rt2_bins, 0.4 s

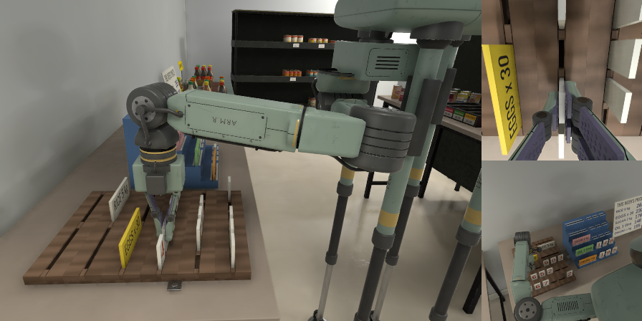R 651 278 42, 0 0 -100, -100 0 0, 5. Base. Camera 540 790 400, -6 -92 -38, -100 6 3

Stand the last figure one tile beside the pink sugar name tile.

0 129 112 183 128 128 128 255 128 128 128
